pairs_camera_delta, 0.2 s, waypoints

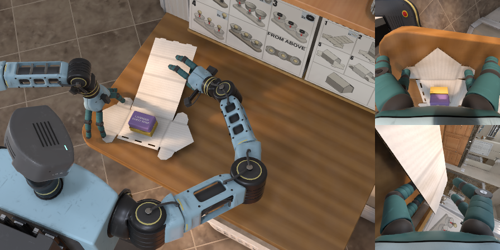R -18 -173 1785, -61 -40 68, -50 -48 -72, 56, tips 19 -36 132, 19 36 131, -19 37 131, -19 -36 131. L -252 -30 1808, 26 53 81, 40 -82 41, 112, tips 19 89 118, 19 -89 117, -19 -66 131, -19 66 130. Camera 1582, -5 -46 -88

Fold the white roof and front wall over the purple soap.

R: position x=+0 y=+0 z=-1 rotation rx=+1.4 ry=-0.3 rz=-0.5 grip=-9 thumb thumb_x=+0 thumb_y=+1 thumb_z=+0 index index_x=+0 index_y=-12 index_z=+0 middle middle_x=+0 middle_y=-12 middle_z=+0 ring ring_x=+0 ring_y=+12 ring_z=+0 | L: position x=+1 y=+2 z=+4 rotation rx=-0.4 ry=-0.4 rz=+0.8 thumb thumb_x=+0 thumb_y=+0 thumb_z=+0 index index_x=+0 index_y=+1 index_z=+1 middle middle_x=+0 middle_y=+6 middle_z=+1 ring ring_x=+0 ring_y=-7 ring_z=+3
